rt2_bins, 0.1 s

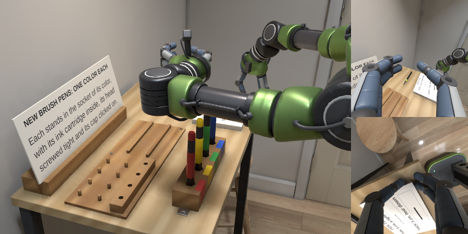R 357 -453 11, 0 0 -100, -94 34 0, 19, tips 0 -19 145, 12 17 147, -12 18 147. L 479 -98 270, 42 -91 0, -91 -42 0, 30, tips 0 24 145, 12 -23 147, -12 -23 147. Base. Camera 194 777 585, 29 -83 -47, -94 -33 1

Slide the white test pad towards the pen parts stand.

0 126 126 133 128 128 128 219 128 128 128 128 128 128 128 128 128 128 128 128 128 128 128 195 128 128 128 128 128 128 128 128 128 128 128 128
